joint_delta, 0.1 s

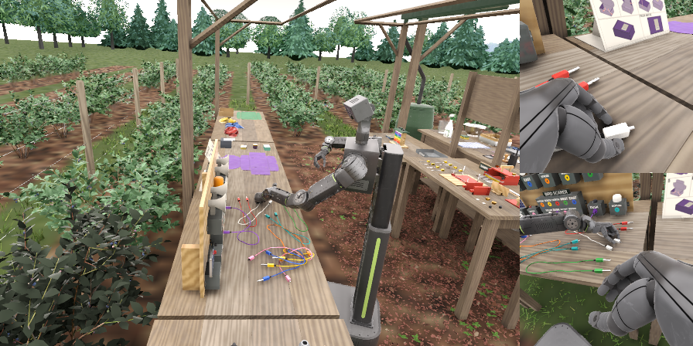R joints 102 118 -111 114 132 -72 -13, 269 -378 1021, -36 67 -65, 93 33 -17, 21, tips 12 23 105, 18 56 105, 3 57 105, -10 57 102, -23 58 92. L joints 42 -1 -57 52 37 -27 53, 598 -136 812, -4 -67 -74, -100 5 0, 11, tips 12 -23 105, 13 -57 105, 5 -36 62, -8 -34 55, -18 -33 50. Torso joints 761. Base. Camera 108 1770 1739, 24 -90 -35, -96 -28 5

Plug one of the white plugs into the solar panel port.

R500499500498501499500501t500500500i500500500m500500500r500500500l500500500 L507500486490506509508500t499501500i500500500m500500500r500500500l500500500 B500500500
